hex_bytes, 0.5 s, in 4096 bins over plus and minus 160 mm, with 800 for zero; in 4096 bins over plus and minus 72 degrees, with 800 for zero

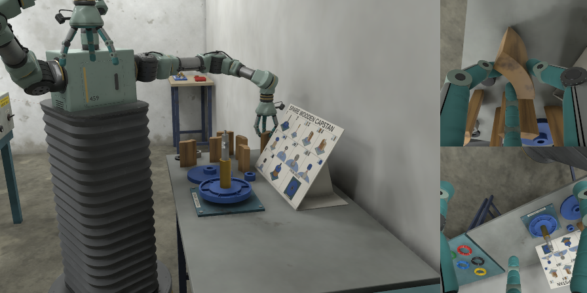R -378 113 1202, 0 100 0, 74 0 67, 142, tips 0 -82 147, 71 41 147, -71 41 147. L 200 497 1756, -1 100 0, 87 1 -49, 28, tips 0 25 147, 17 -12 147, -16 -12 147. Base. Camera 599, 0 30 95, 100 0 0

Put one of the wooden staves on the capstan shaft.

8008008008008008000008008008008008008008008008007EC8005C68257F4799E87800800800800800800800800800800800800
